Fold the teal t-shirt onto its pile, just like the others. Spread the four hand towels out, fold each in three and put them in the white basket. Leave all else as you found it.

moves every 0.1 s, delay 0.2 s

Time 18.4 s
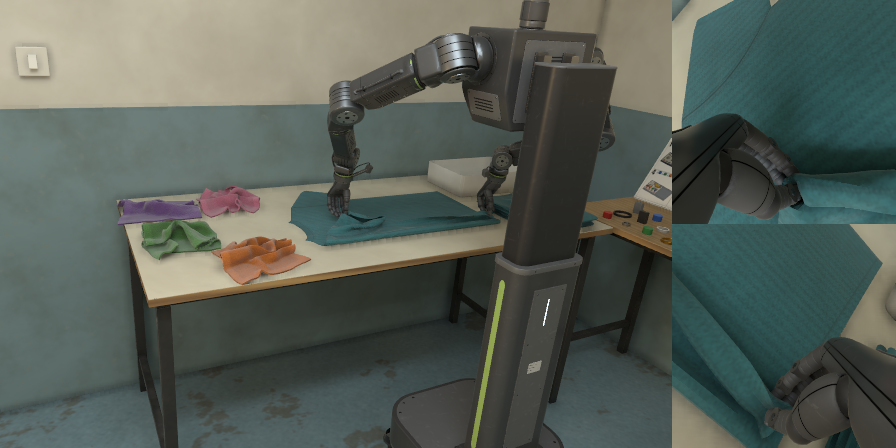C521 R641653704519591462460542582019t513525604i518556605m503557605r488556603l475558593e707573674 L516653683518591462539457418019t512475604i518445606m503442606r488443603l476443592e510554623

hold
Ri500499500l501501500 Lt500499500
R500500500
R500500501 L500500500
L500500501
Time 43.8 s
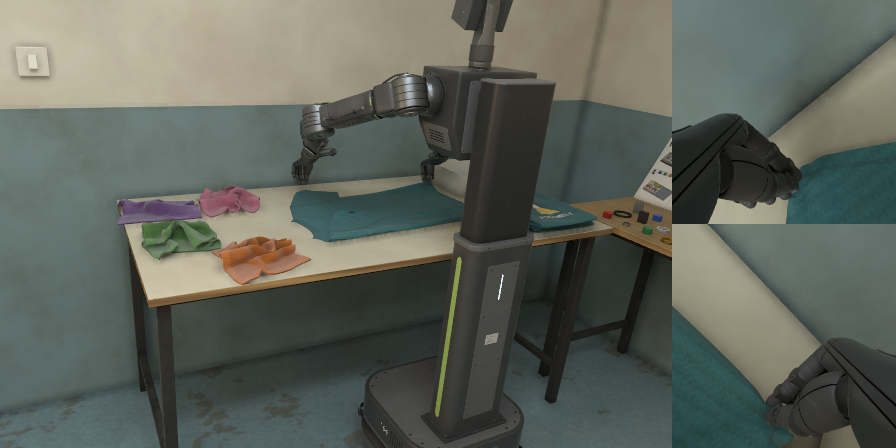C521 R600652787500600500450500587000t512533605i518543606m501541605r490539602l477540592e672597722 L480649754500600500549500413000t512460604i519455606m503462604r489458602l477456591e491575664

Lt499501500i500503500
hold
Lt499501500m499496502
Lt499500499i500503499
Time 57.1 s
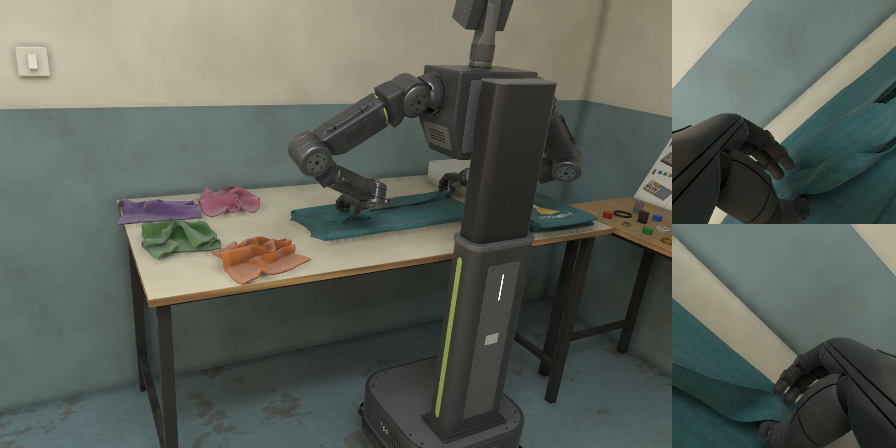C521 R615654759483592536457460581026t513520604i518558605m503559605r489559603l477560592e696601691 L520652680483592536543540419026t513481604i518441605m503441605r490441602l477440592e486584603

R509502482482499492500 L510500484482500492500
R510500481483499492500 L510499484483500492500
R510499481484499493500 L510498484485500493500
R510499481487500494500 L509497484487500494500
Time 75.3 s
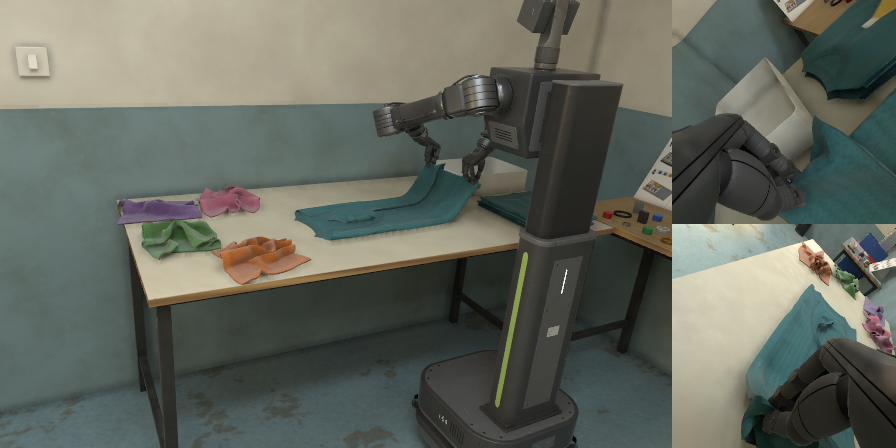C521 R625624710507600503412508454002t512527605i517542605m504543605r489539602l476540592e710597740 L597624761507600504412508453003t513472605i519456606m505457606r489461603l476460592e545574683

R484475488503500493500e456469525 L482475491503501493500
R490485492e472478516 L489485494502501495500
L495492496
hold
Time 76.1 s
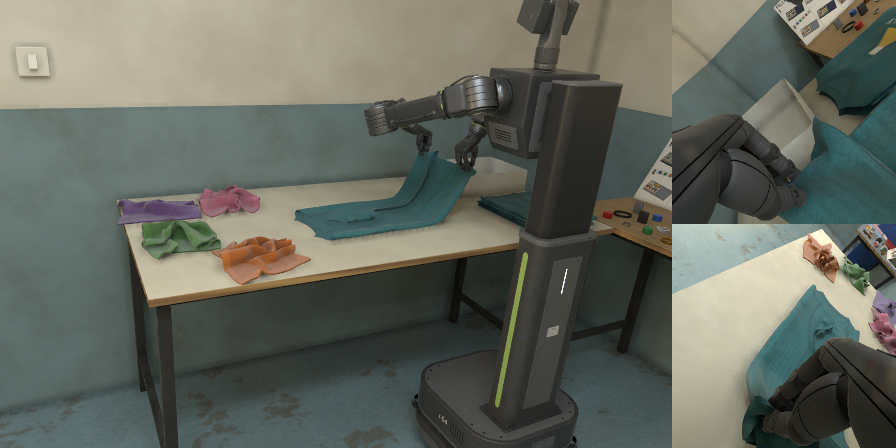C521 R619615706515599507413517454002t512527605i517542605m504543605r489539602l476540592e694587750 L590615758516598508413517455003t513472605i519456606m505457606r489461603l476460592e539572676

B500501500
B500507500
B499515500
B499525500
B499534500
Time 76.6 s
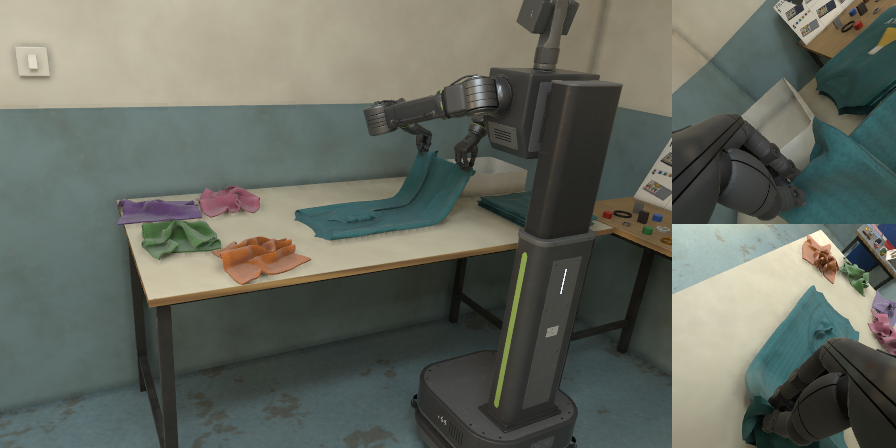C521 R617615705515599507413516454002t512527605i517542605m504543605r489539602l476540592e692587748 L589615757515599507413517455003t513472605i519456606m505457606r489461603l476460592e537572675

B498542500
B498549499
L500499499 B498555499
B497560500
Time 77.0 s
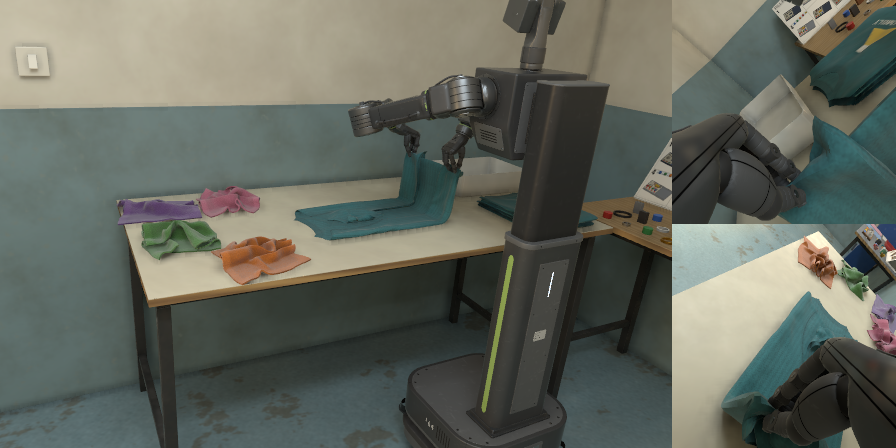C521 R602615696515599507413517454002t512527605i517542605m504543605r489539602l476540592e677587740 L573615749516598507413517455003t513472605i519456606m505457606r489461603l476460592e522572667

B497564500
B497566500
B497567499
B497567500
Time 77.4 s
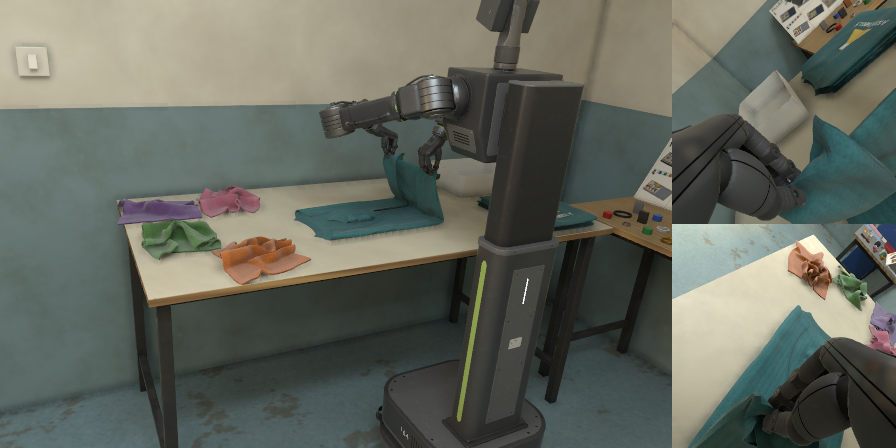C521 R578615684515599507413517455002t512527605i517542605m504543605r489539602l476540592e653587728 L550615736516598507413517455003t513472605i519456606m505457606r489461603l476460592e498572654

B498565500
B498562500
B498558499
B497553499
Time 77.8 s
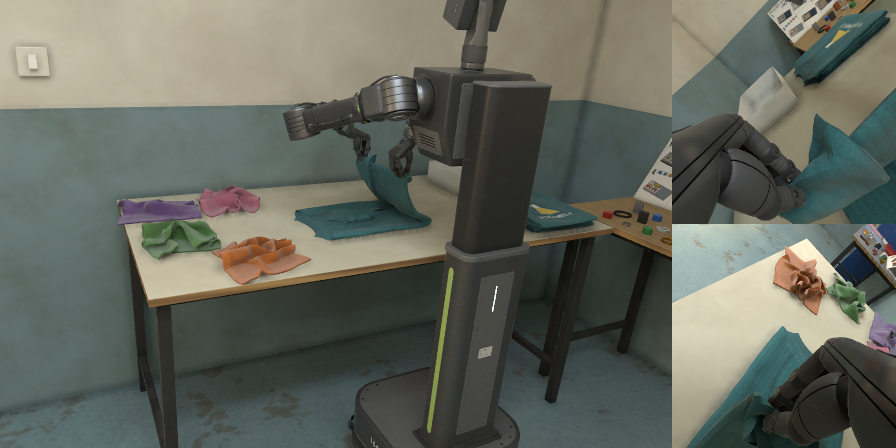C521 R553615671515599507413517455002t512527605i517542605m504543605r489539602l476540592e629587715 L525615723516598508413518455003t513472605i519456606m505457606r489461603l476460592e474572642

B498547500
R503499499500500500500 B498539500
B499531500
B499522500
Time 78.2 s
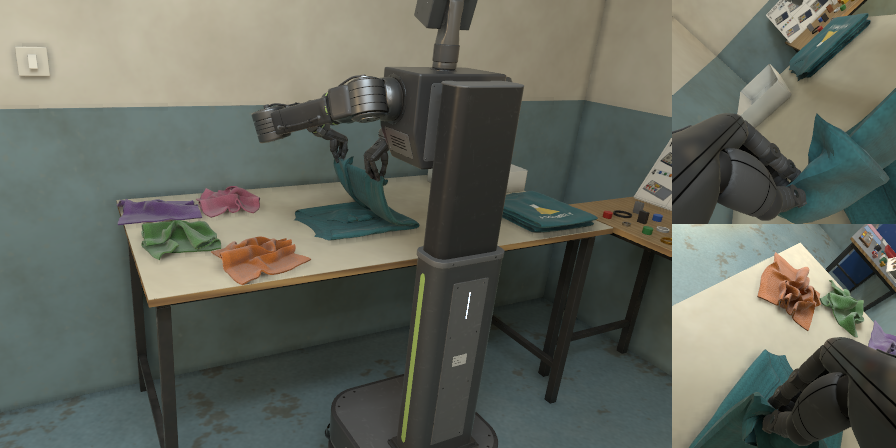C521 R535615661516599507413517455002t512527605i517542605m504543605r489539602l476540592e611587705 L507615713516598508412518455003t513472605i519456606m505457606r489461603l476460592e456572632

B500513500
hold
hold
hold
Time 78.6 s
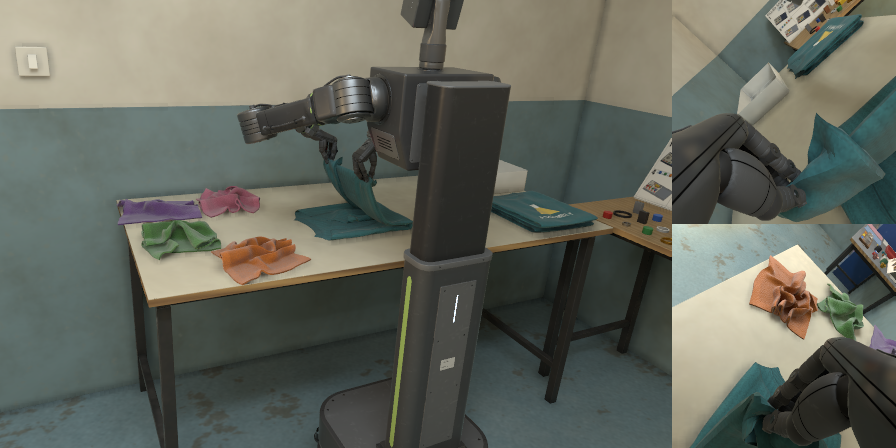C521 R530615658516598507413517455002t512527605i517542605m504543605r489539602l476540592e606587702 L501615711516598508412518455003t513472605i519456606m505457606r489461603l476460592e451572629

hold
hold
hold
hold
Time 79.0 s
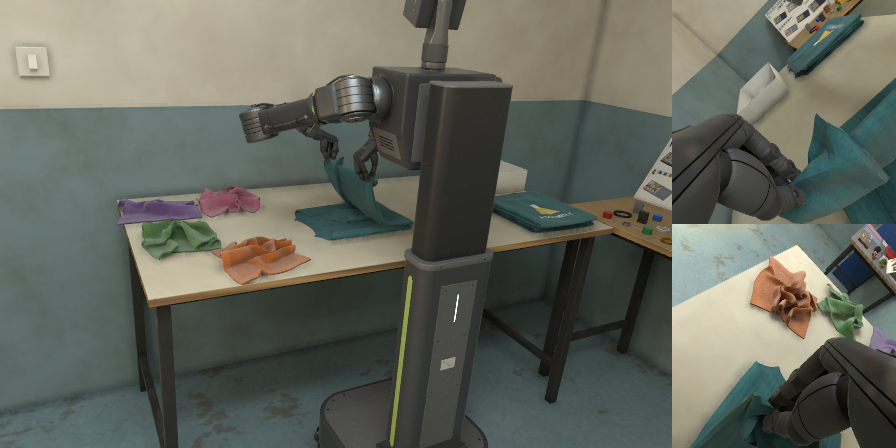C521 R531615658516599507412517455002t512527605i517542605m504543605r489539602l476540592e606587702 L502615711516598507412517455003t513472605i519456606m505457606r489461603l476460592e451572629

hold
hold
hold
hold
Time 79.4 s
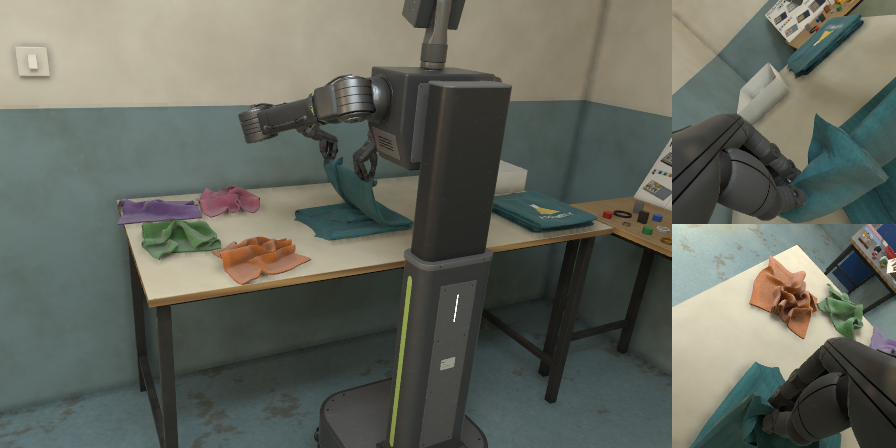C521 R530615658516599507413517455002t512527605i517542605m504543605r489539602l476540592e606587702 L502615711516598507412517455003t513472605i519456606m505457606r489461603l476460592e451572629

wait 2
R496504497501500499500e492495503 L496503497501500498500
R491508494501500497500e483490505 L491508494502500497500
R484514490502500495500e472486506 L484515491503499495500
R480519488503499494500e466486504 L480519489503499493500
R479522487503499493500e463487502 L479523488503499492500
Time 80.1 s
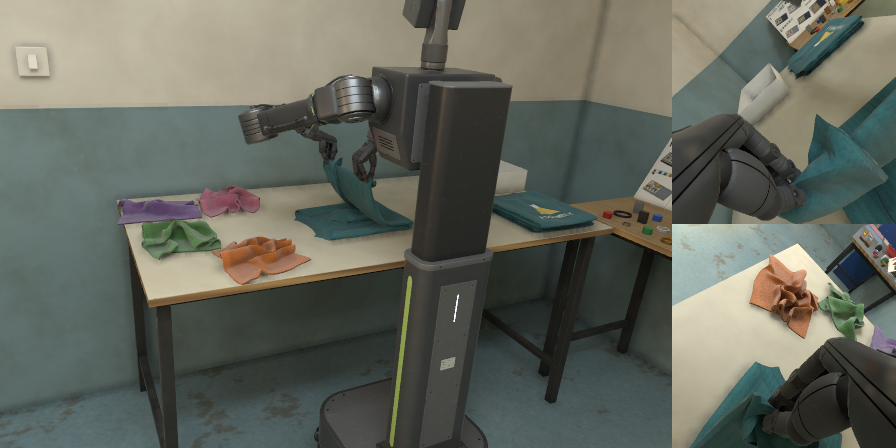C521 R529617657517598508413519455002t512527605i517542605m504543605r489539602l476540592e601584703 L500616710518598509413520455003t513472605i519456606m505457606r489461603l476460592e450574627

R480524487503500494500e464487500 L479524488504500492500
R481524488503500494500e465488498 L481525488504500492500
R482525489503500495500e467488497 L482526489504500493500t502474490
R484526490502500496500e469489495 L484526490503500493500
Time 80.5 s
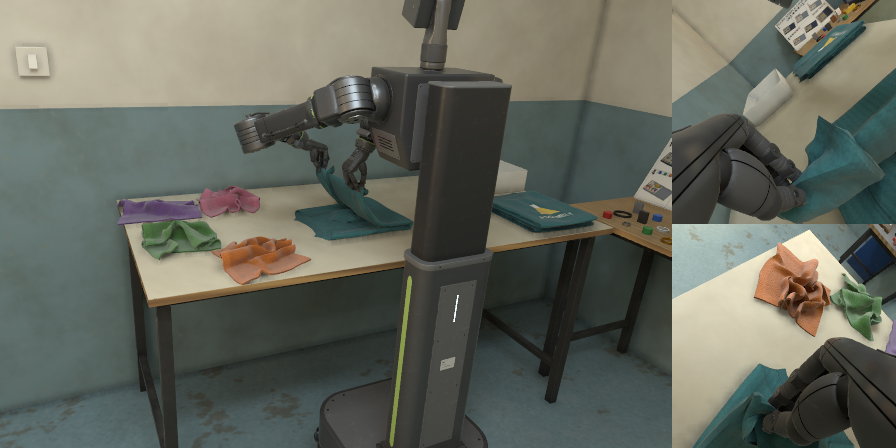C521 R522624654525596511415527455002t512527605i517542605m504542605r489539602l476540592e589580703 L494624707526596513415529456003t513472605i519456606m505457606r489461603l476460592e449580620

R485527490502500496500e472492494 L484528490503500494500
R486528491502500497500e475497492 L485528491503500494500
R487529491502500497500 L486529491503500494500
R488530492 L488530492503500494500
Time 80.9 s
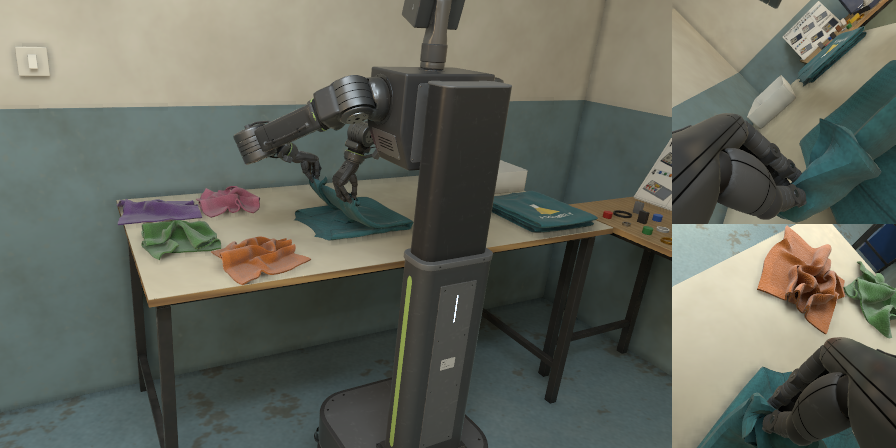C521 R517633650530594514417533456002t512527605i517542605m504542605r489539602l476540592e579577701 L488633703534593516418537457002t513472605i519456606m505457606r489461603l476460592e451586616

R490530493501500498500 L489530492503500494500
R492526494 L492527493
R494521495501500499500 L494521495502499497500
R497513497 L497513497
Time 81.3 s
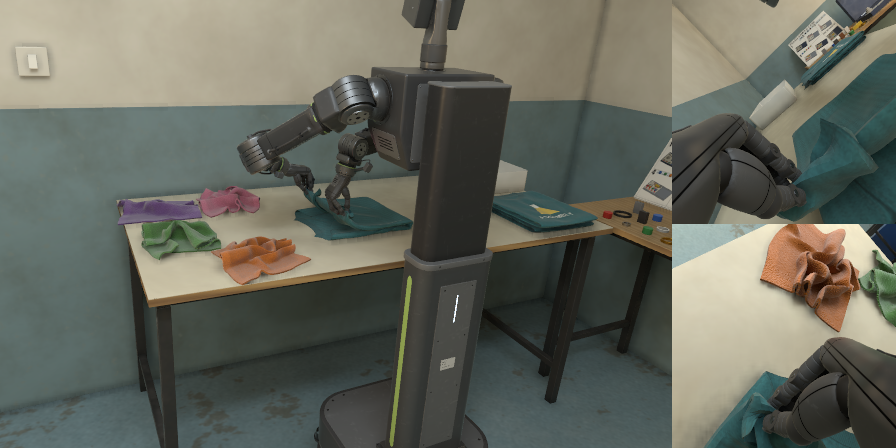C521 R512642648533593516418536456002t512527605i517542605m504542605r489539602l476540592e574581697 L484642701540590519421544458002t513472605i519456606m505456606r489461603l476460592e454591616

hold
hold
hold
hold
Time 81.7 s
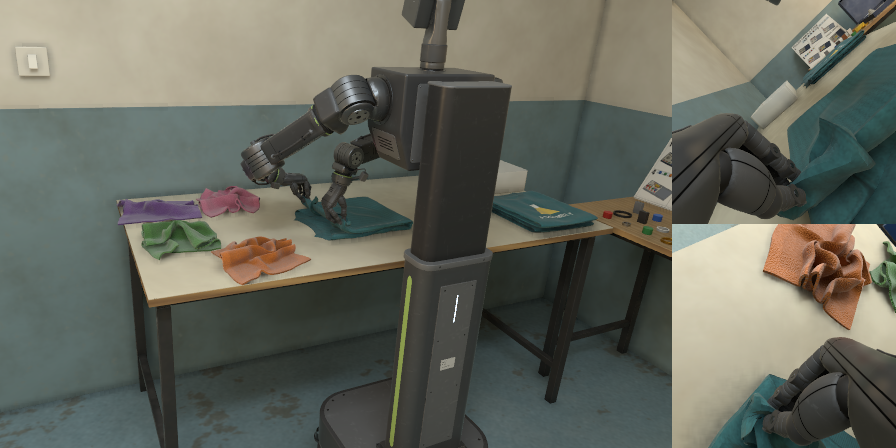C521 R511647647534593516418537457002t512527605i517542605m504542605r489539602l476540592e573583695 L483647700542588521422547458002t513472605i519456606m505456606r489460603l476460592e456593616

hold
hold
R502499499 L501498500
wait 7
R501502500499500501500 L502501499500500501500
R500504500499500502500 L502504499499500502500
R500506501499500502500 L502506498
R500507501499500502500 L501506498499500502500
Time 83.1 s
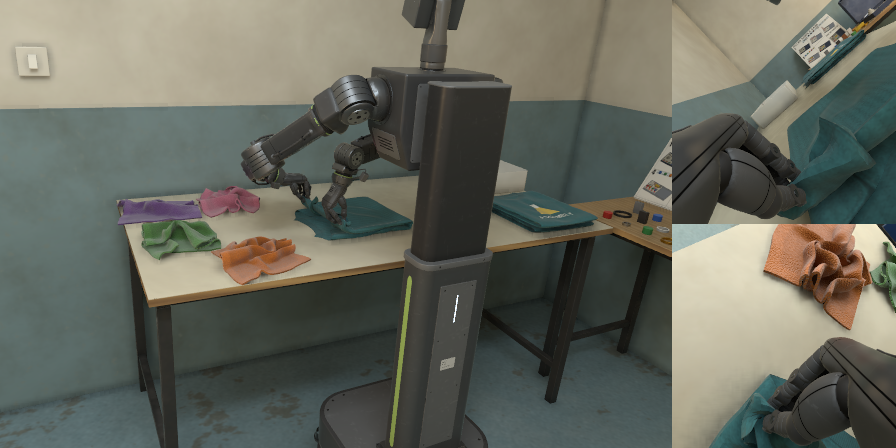C521 R511647647533593516418537456002t512527605i517542605m504542605r489539602l476540592e574583695 L483647700541589520422546458002t513472605i519456606m505456606r489460603l476460592e456593616

R501505501499500502500 L501504498
L501502499
L501500499500500501500
hold
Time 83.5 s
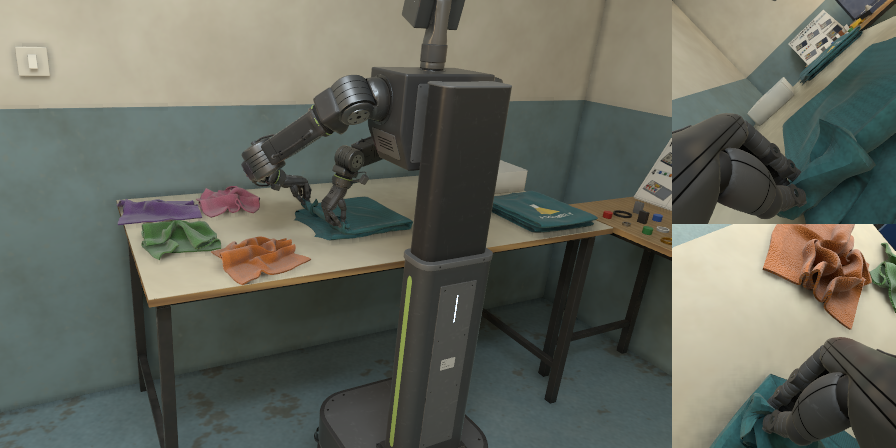C521 R511649648531594515417534456002t512527605i517542605m504542605r489539602l476540592e575584695 L483649700540590519421544458002t513472605i519456606m505456606r489460603l476460592e456593616

hold
hold
hold
hold
R501500500500500501500t503523491i500489495m500496497r500501500l500502500 L501499500499500501500t502477491i497513495m499506497r500499500l500498500
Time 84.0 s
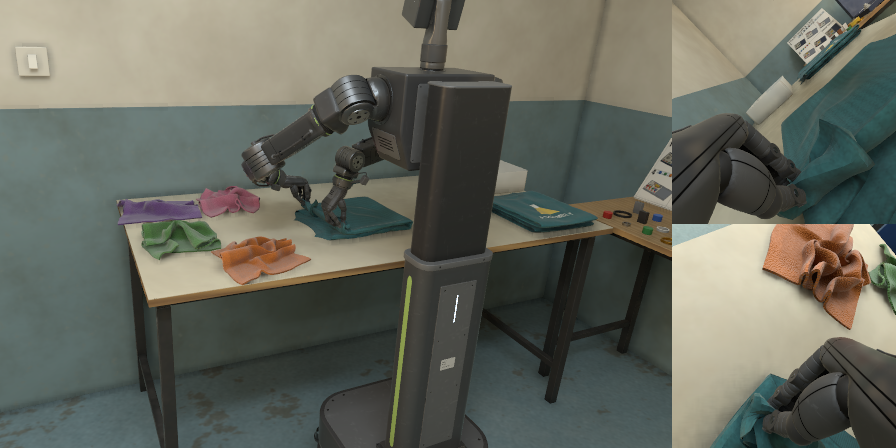C521 R511649648531594515417534456002t512527605i517542605m504542605r489539602l476540592e575585695 L483649700539590519421544458002t513472605i519456606m505456606r489460603l476460592e456593616

R500500499500500502500t502511496i501500500m499504500r500507500l499509501 L501500499499500502500t501489496i498502499m499498499r500494500l499492501
R500500499499500503500t501498499i500512500m499510500r500516501l499517501 L501500499498500503500t500503498i500490500m499487500r499486500l499484501
R500500499498500504500t500492499i498515500m500513500r500515500l500517500 L500500498498500505500t500509499i501490499m500489499r500485500l500483500
R499500499498500504500t500489500i499515499m500513500r501509499 L500499498498500505500t500511500i500486498m500487499r501490499l501489499
R499500499498500504500t500493500i499509499m500508500r501507499l501505499 L500499498498500506500t500508501i500490499m500494500r501493499l501494499
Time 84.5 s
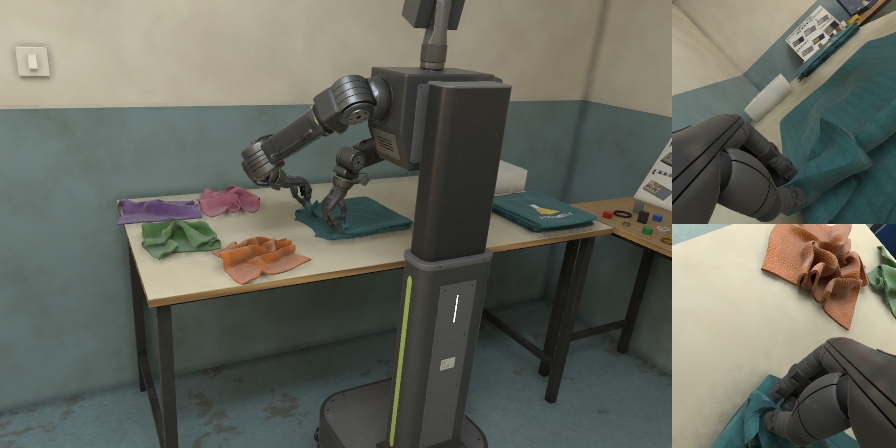C521 R510650648528595514416531455013t513526604i518551606m503552605r489553603l475554593e576585696 L482650700537591518419541457012t513473604i518450606m503447605r489448603l475446593e455593616

R499500499498500504500i499503500m500503500l501503499 L500500498498500505500t500502500i500495500l501497500
Rr500503500 L500500499498500504500
Li500501500
R501500500500500501500t500501500
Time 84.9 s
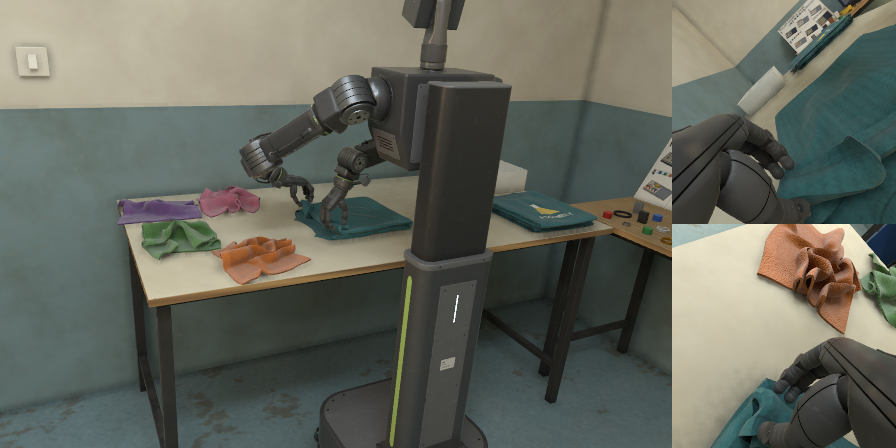C521 R509650647524596511415527455027t513519604i517559605m503559605r490559602l477560591e578586696 L482650699531594516417535456027t513480604i518441605m503441605r490442602l477440592e454591616

hold
hold
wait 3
R498501498498500504500 L498500497498500504500
R494503497497500508500 L495502495496500509500e494490502
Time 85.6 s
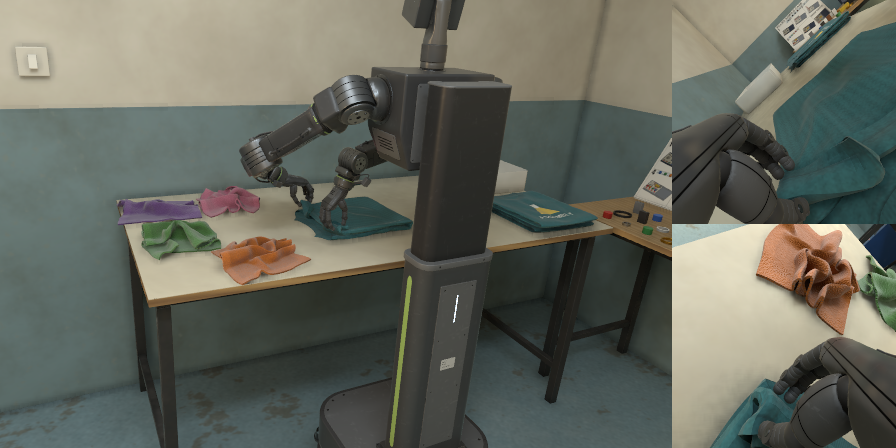C521 R509650647524596511415526455026t513520604i517559606m503559605r489559602l477561591e578586696 L482650699531594515417534456026t512480604i518441605m503441605r490441602l477439592e454591616

R489504495495500512500 L490503493494500514500e491485502
R486505493494500514500 L487504491493500517500e490484502
R483504491494500513500 L484503489493500517500e489484501
R482503491495500511500 L483502489493500515500
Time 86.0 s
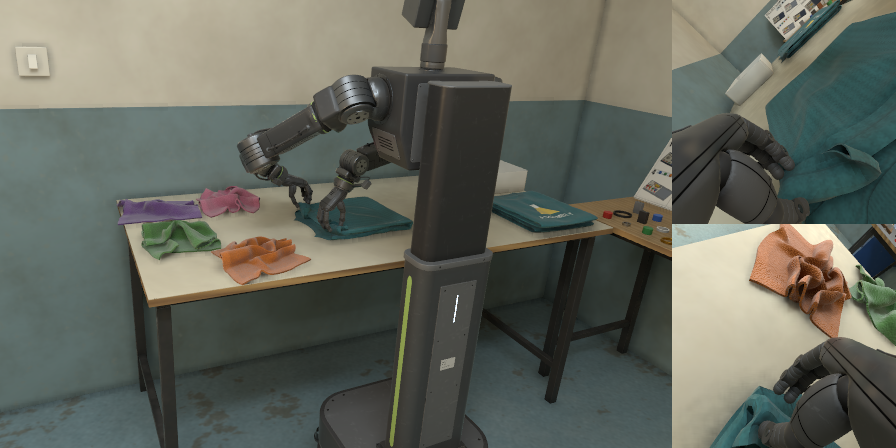C521 R506651646514599507413515454026t513520604i517559606m503559605r489559602l477561591e580589695 L479651697519598509414521454026t512480604i518441605m503441605r490441602l477439592e452587616

R480500490496500509500 L481500488494500512500
R479498490497501507500 L480498488495500510500
R481496490498500505500 L482496489496500507500
R485492491 L485491491498500505500
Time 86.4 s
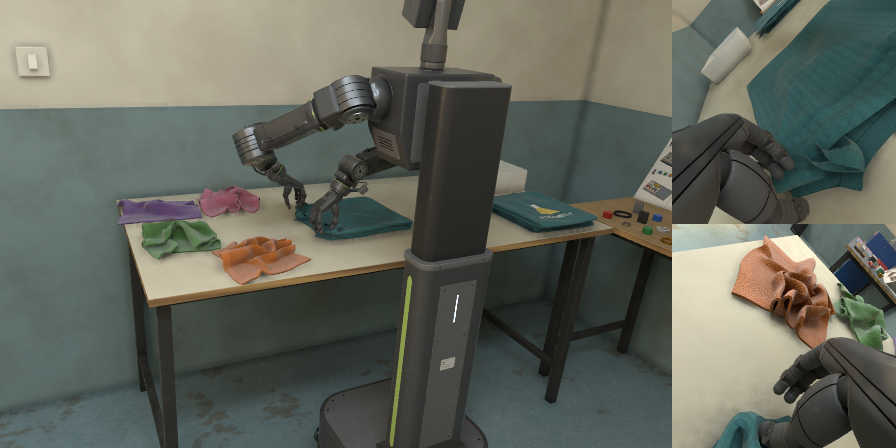C521 R499652643503600501412503453026t513520604i517559606m503559605r489559602l477561591e580592692 L472652693504600502412505453026t512480604i518441605m503441605r490441602l477439592e448583615

R490479494499500502500 L491478494
R494465496 L494465496
R497459498e493481511 L497459497
R500461498 L499461498
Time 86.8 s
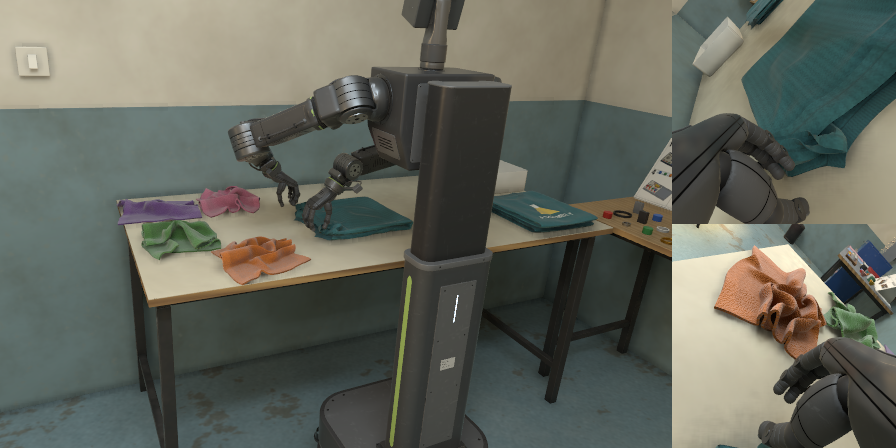C521 R494647641500600500411500453026t513520604i517559606m503559605r489559602l477561591e577591692 L468646691500600501412500453026t512480604i518441605m503441605r490441602l477439592e446579612

R501473499 L500473498
L501485499
hold
hold
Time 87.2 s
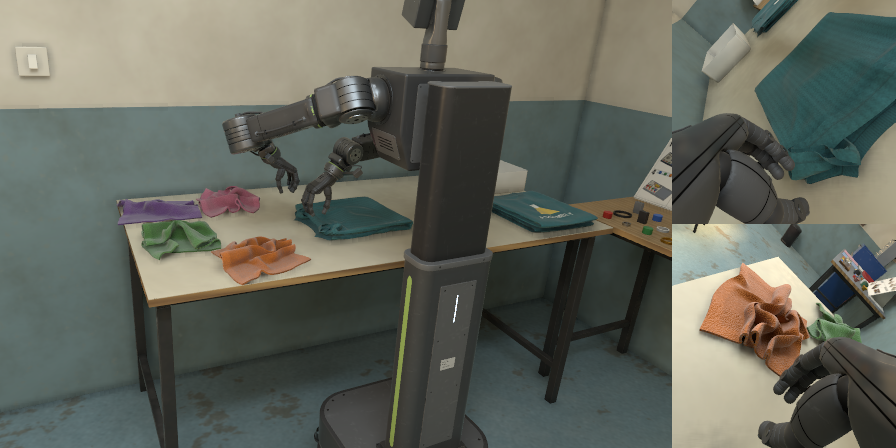C521 R494637640500600500411500453026t513520604i517559606m503559605r489559602l477561591e575586695 L467637690500600501412500453026t512480604i518441605m503441605r490441602l477439592e443575610

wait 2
R501499499
hold
B500495500
B501482500
B503466500
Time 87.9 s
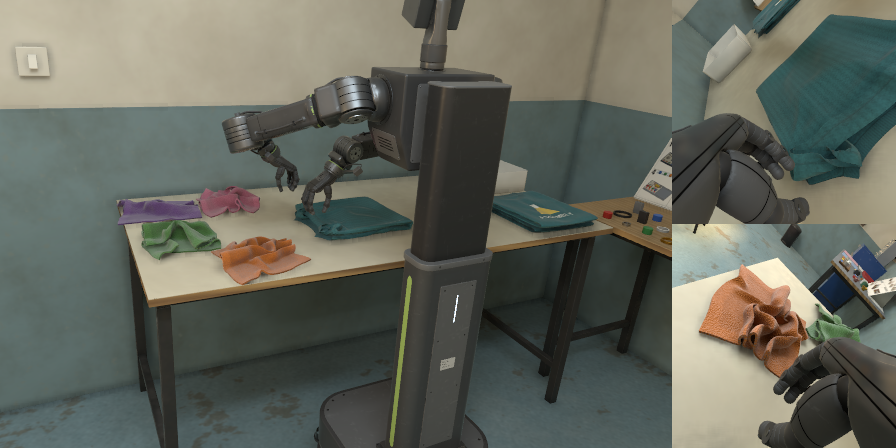C521 R494636640500600500411500453026t513520604i517559606m503559605r489559602l477561591e576586695 L467636690500600500412500453026t512480604i518441605m503441605r490441602l477439592e444575610

B504454500
B503449500
B503452500
B502463500
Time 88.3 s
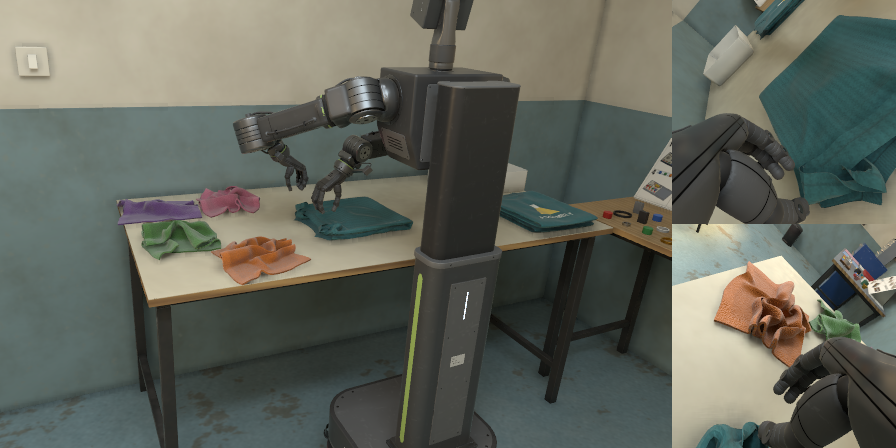C521 R507636648500600500411500453026t513520604i517559606m503559605r489559602l477561591e591586704 L480636698500600500412500453026t512480604i518441605m503441605r490441602l477439592e459575619

B501480500
hold
hold
hold
